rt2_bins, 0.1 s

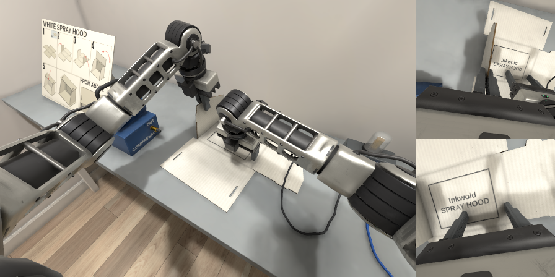R 523 50 17, 33 -12 -94, -33 -94 0, 81. L 575 183 116, 25 -13 -96, -32 -95 4, 4. Base. Head 18 45. Camera 117 25 451, 68 22 -70, 31 -95 0

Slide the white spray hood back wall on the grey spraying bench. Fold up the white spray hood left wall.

0 128 128 128 128 128 128 67 128 129 128 129 128 128 255 128 128 128 128 128
